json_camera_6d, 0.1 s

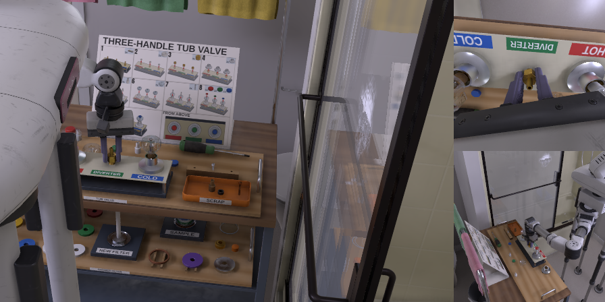R -292 14 1427, -7 85 52, -97 6 -23, 21. Base. Camera 1700, 7 -85 -52
{"arm": {"position": [-0.292, 0.014, 1.427], "rotation": [0.224, 0.518, -0.825, -0.972, 0.057, -0.228], "gripper": 0.021}, "base": [0.000, 0.000, 0.000]}

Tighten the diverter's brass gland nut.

{"arm": {"position": [-0.293, 0.013, 1.429], "rotation": [-0.241, 0.483, -0.842, -0.967, -0.188, 0.169], "gripper": 0.015}, "base": [0.000, 0.000, 0.000]}
